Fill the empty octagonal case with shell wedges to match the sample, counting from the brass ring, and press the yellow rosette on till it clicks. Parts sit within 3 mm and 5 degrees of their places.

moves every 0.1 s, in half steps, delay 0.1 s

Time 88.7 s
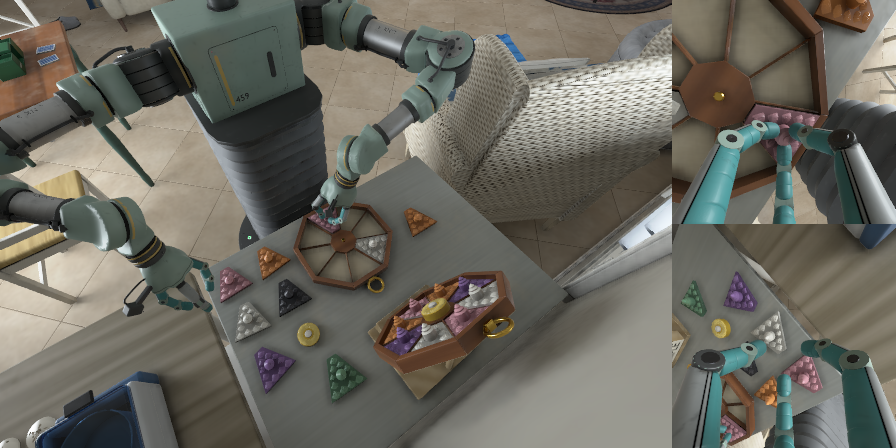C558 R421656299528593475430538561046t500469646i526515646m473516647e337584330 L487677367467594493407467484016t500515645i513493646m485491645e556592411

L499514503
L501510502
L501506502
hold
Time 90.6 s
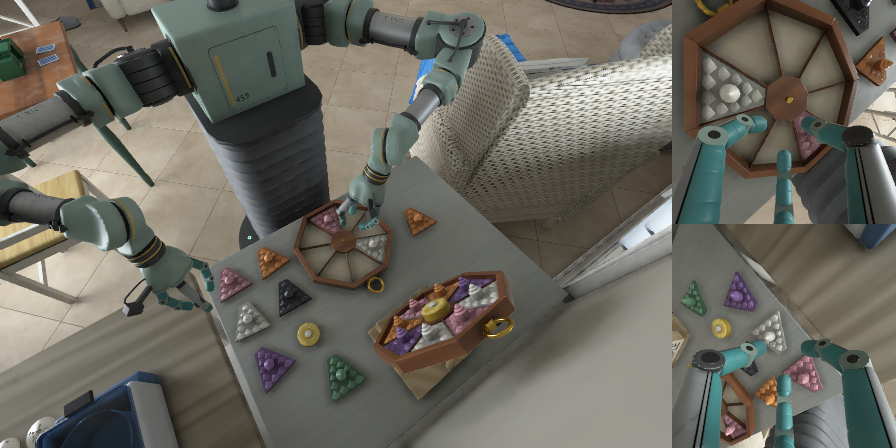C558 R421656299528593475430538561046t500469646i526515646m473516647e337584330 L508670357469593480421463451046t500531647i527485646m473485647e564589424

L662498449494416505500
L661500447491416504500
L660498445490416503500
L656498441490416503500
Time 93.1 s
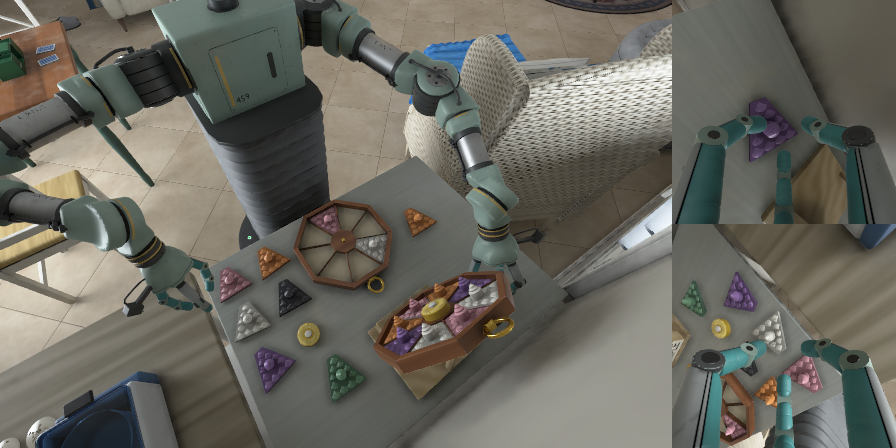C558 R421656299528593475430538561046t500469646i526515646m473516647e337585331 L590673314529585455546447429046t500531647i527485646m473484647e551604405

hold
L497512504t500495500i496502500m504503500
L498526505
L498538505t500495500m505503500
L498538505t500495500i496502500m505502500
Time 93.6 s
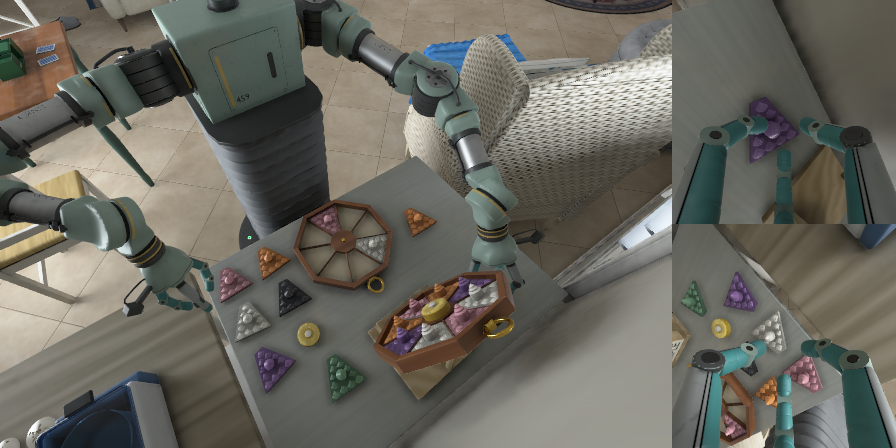C558 R421656299528593475430538561046t500469646i526515646m473516647e337585331 L590675313529585455546447429040t500527647i525486646m475486647e550605404

L498532505t500495500i496502500m505502500
L498524505500500500500t500495500i496502500m505502500
Lt500495500i496502500m505503500
Lt500495500i496502500m505503500
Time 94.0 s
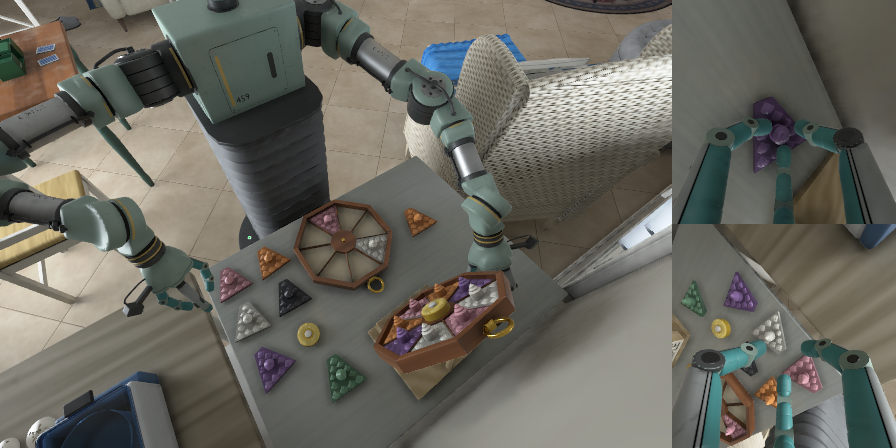C558 R421656299528593475430538561046t500469646i526515646m473516647e337585331 L590681314529585455546447429029t500522647i520488646m481489647e548610403

Lt500495500i497502501m504502500
Lt500495500i496502501m500499500
Lt500495500i496502500
Lt500499499i499500499m502500499
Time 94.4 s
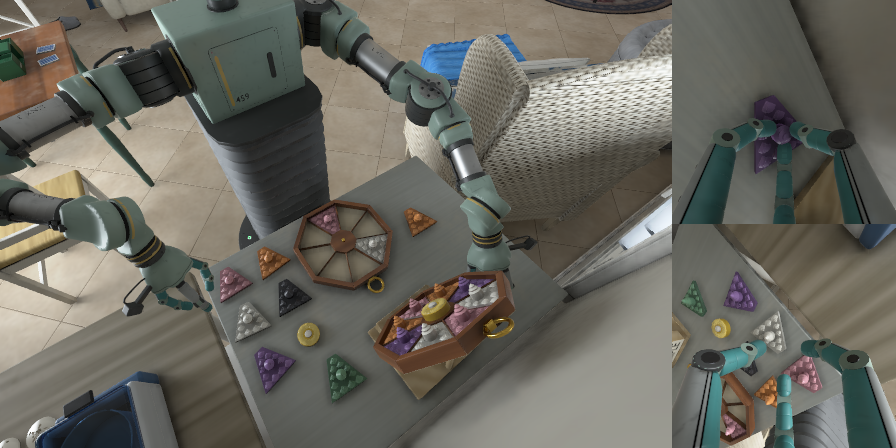C558 R421656299528593475430538561046t500469646i526515646m473516647e337585331 L590682314529585455546447429019t500515647i516491647m484491647e548610403

Lt500493496i491505495m512506495
Lt500486492i482510490m521511489
Lt500481489i477513485m525514484
L498492505m524513485
L498480505m523512485
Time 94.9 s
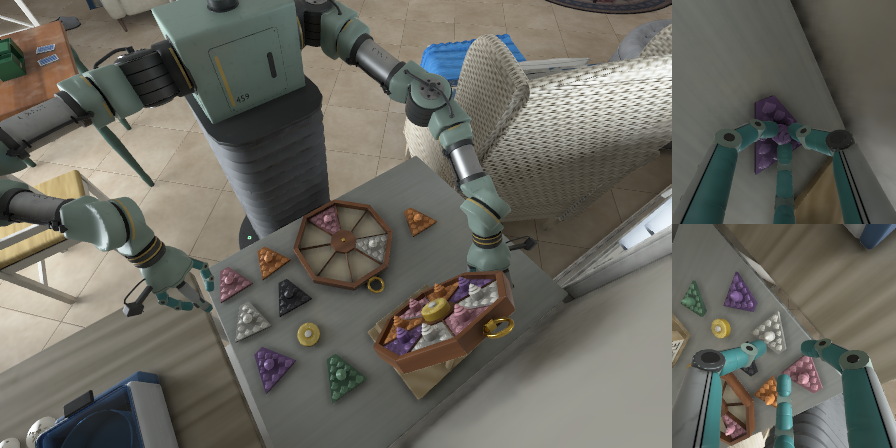C558 R421656299528593475430538561046t500469646i526515646m473516647e337585331 L590682314529585456546447429015t500514646i515493646m486493646e548610403

L498462505t500482490i478511486
L495442509
L483432526
L469434550500498500500
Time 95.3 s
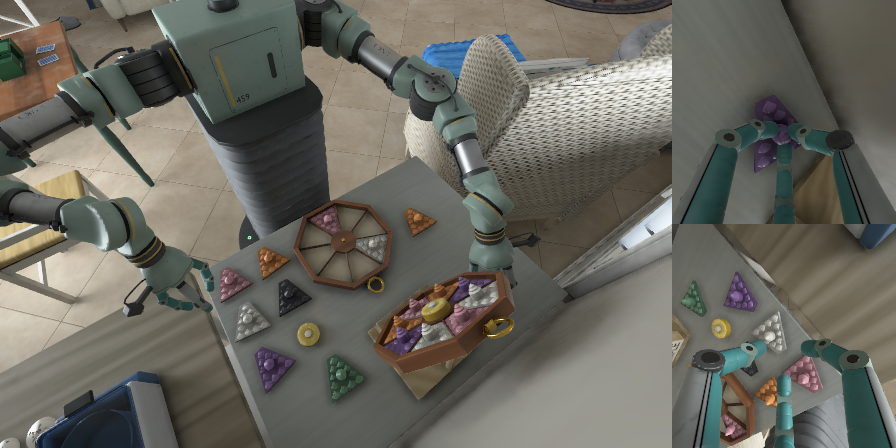C558 R421656299528593475430538561046t500469646i526515646m473516647e337585331 L590676314529585456546447429015t500514646i515492646m486492646e550607404

L448448576500496500500
L430466595500494500500
L414480608501492502500
L392490616501492502500
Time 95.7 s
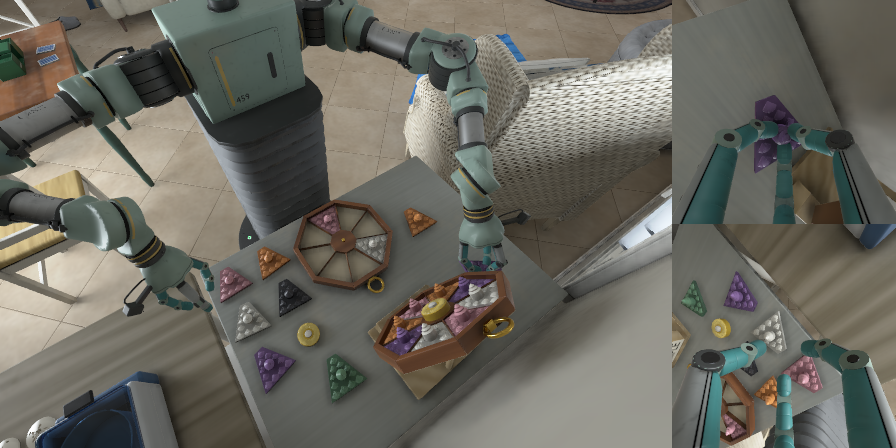C558 R421656299528593475430538561046t500469646i526515646m473516647e337585331 L582669325530585456547447430015t500514646i515492646m486492646e560596416

L373494614501490502500
L356498598501490502500e513476527
L347498573500490500500e493480490
L336498543500490500500e472486447
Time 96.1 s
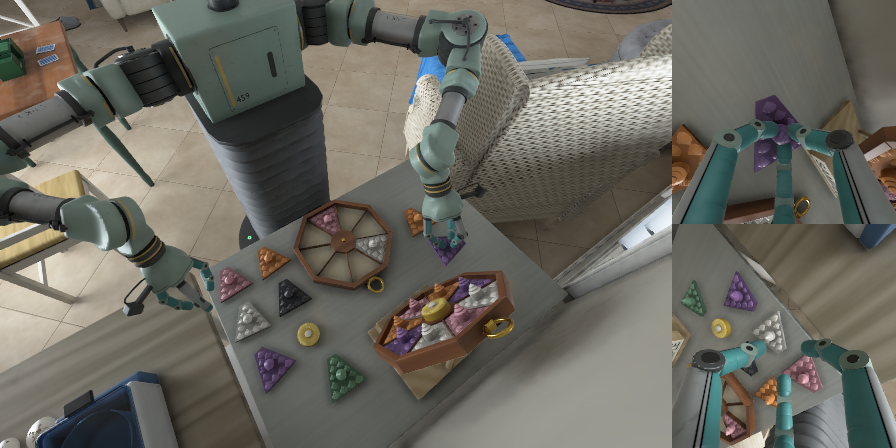C558 R421656300528593475430538561046t500469646i526515646m473516647e337585331 L562668341532585458551447432015t500514646i515492646m486492646e565590427

L331500517500490500500e456492417
L326498497501490502500e434496390
L323496483501490502500
L321498477500490500500
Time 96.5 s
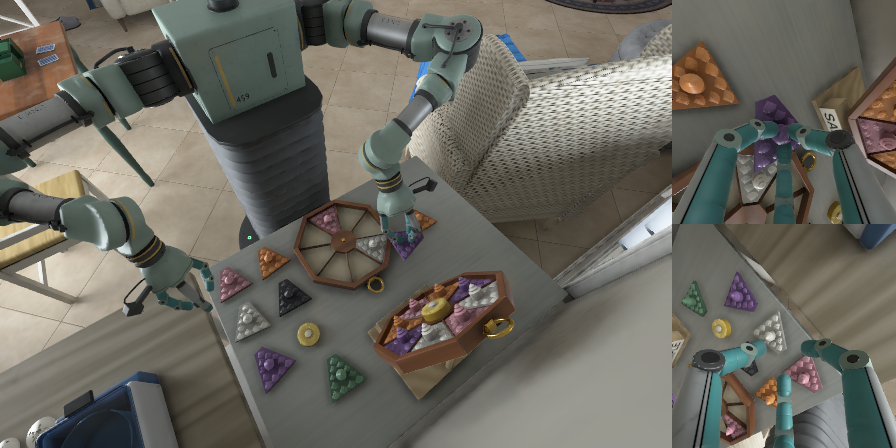C558 R421656299528593475430538561046t500469646i526515646m473516647e337585331 L536668344534585459554447435015t500514646i515492646m486492646e560588417

L320498475500490500500
L321498479500490500500
L328498487501490502500
L336502496501490502500e362502402
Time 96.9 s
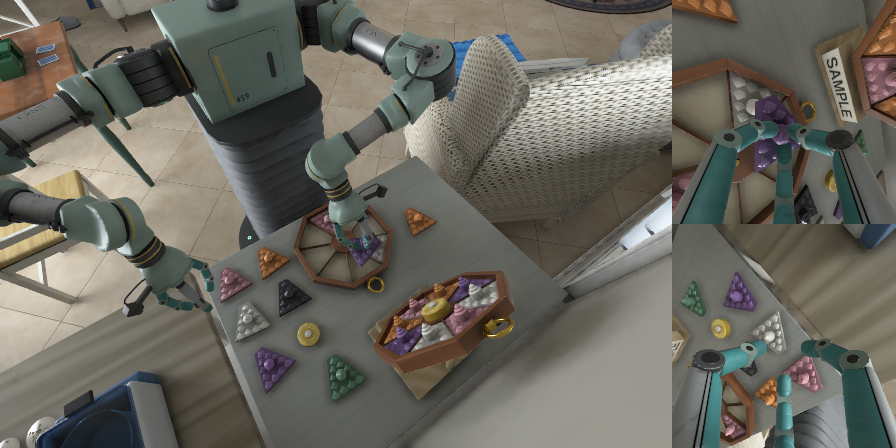C558 R421656299528593475430538561046t500469646i526515646m473516647e337584330 L507668339537585462558447438015t500514646i515492646m486492646e543588396

L353508504500490500500e368494419
Re505500497 L384516507e390500437
L418522508500494500500e418514459
L454518506
